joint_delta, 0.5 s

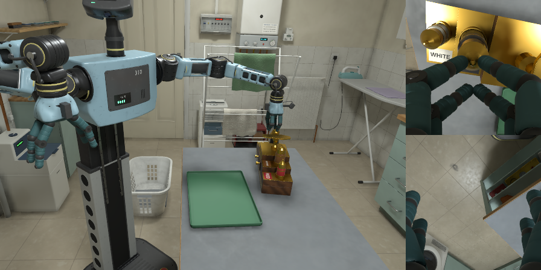R joints 28 112 -8 123 118 -97 -62, 326 -373 393, 0 0 -100, 0 100 0, 112, tips 19 -66 131, 19 66 131, -19 66 131, -19 -66 131. L joints 74 77 -80 71 -92 83 -56, 454 562 191, 1 1 -100, 66 -75 0, 9, tips 19 12 130, 19 -13 130, -19 -7 129, -19 7 129. Torso joints 827. Base. Camera 936 -655 707, -54 74 -41, 80 60 4

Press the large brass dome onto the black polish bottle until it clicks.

R479498522496500499505500 L480483492473508478489491t500496499i500506498m500501499r500499499 T499 B500500500
